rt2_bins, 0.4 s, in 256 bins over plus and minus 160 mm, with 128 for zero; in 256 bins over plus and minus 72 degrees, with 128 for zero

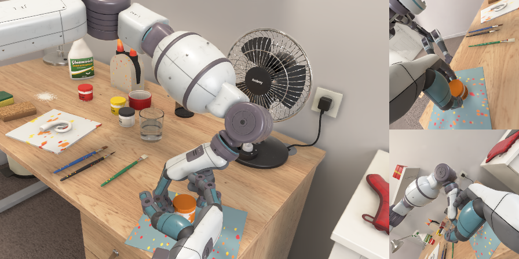R 649 148 173, -47 88 0, 88 47 2, 80, tips 21 8 153, 30 108 154, 6 108 154. L 680 246 57, 0 1 -100, 99 11 0, 53, tips 23 -19 153, 30 -94 155, 6 -90 154. Camera 637 -347 594, 8 86 -50, 100 -4 8

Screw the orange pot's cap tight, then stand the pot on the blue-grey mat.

0 128 128 128 128 128 128 84 128 128 128 128 128 128 128 128 128 128 128 138 128 128 128 108 127 132 128 128 122 128 128 120 128
